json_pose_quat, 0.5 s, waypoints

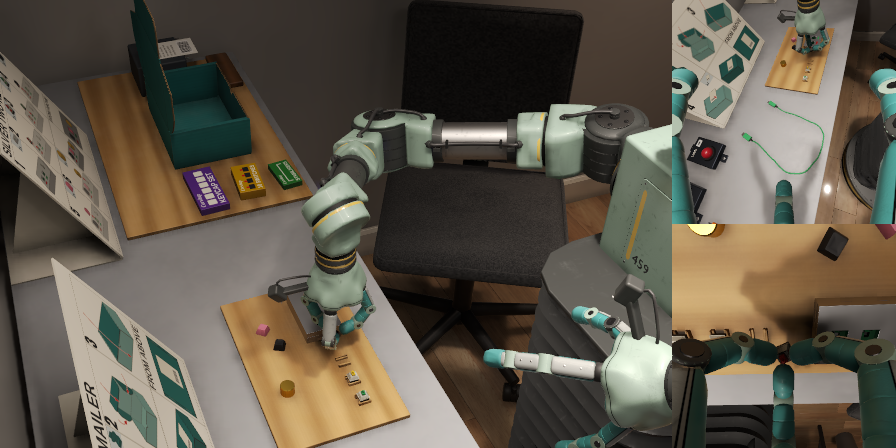R 510 -215 47, 0 0 -100, -55 -84 0, 12, tips 0 -15 133, 12 7 133, -12 7 133. L 439 185 343, 33 -76 -56, -82 -53 24, 142, tips 0 82 147, 71 -41 147, -71 -41 147. Base. Camera 887 660 1040, -31 -71 -63, -92 39 0
{"right": {"position": [0.510, -0.215, 0.047], "rotation": [0.000, -0.958, 0.287, 0.002], "gripper": 0.012, "thumb": [0.000, -0.015, 0.133], "index": [0.012, 0.007, 0.133], "middle": [-0.012, 0.007, 0.133]}, "left": {"position": [0.439, 0.185, 0.343], "rotation": [0.312, 0.800, -0.374, 0.352], "gripper": 0.142, "thumb": [0.000, 0.082, 0.147], "index": [0.071, -0.041, 0.147], "middle": [-0.071, -0.041, 0.147]}, "base": [0.000, 0.000, 0.000]}

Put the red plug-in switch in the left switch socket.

{"right": {"position": [0.512, -0.236, 0.053], "rotation": [-0.004, -0.746, 0.666, 0.001], "gripper": 0.000, "thumb": [0.000, -0.014, 0.132], "index": [0.008, 0.005, 0.130], "middle": [-0.008, 0.005, 0.131]}, "left": {"rotation": [0.311, 0.799, -0.374, 0.353]}, "base": [0.000, 0.000, 0.001]}
